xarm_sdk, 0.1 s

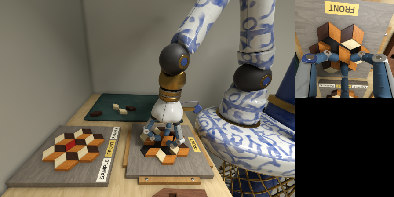R 386 135 45, 0 0 -100, 43 90 0, 26, tips 0 -23 132, 19 12 133, -15 9 130. Base. Camera 462 467 338, -5 -91 -41, -100 3 5
arm.set_servo_cartesian([385.8, 135.2, 45.1, 179.7, 0.1, 154.5])
arm.set_gripper_position(156)
arm.move_thumb(0.0, -23.5, 132.4)
arm.move_index(19.3, 11.8, 132.9)
arm.move_middle(-14.8, 8.7, 129.7)
base.move(0.0, 0.0, 0.0)

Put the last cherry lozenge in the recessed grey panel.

arm.set_servo_cartesian([387.1, 134.9, 40.7, 178.4, 0.3, 151.9])
arm.set_gripper_position(66)
arm.move_thumb(0.0, -20.6, 130.8)
arm.move_index(15.6, 6.9, 130.2)
arm.move_middle(-14.5, 8.6, 129.6)
base.move(-0.1, -0.1, 0.0)
